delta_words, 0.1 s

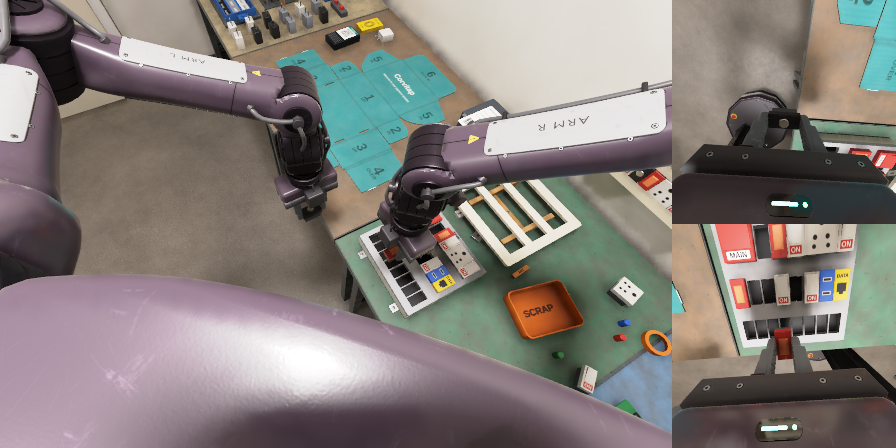R 123 603 253, 1 100 0, 46 -1 -89, 21. L -55 603 348, 0 100 0, 89 0 46, 44. Base. Camera 712, 0 89 46, 100 0 0

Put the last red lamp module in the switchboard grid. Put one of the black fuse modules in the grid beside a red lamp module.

R right 2 down 6 near 1 close 21 L right 0 close 10 B500500500
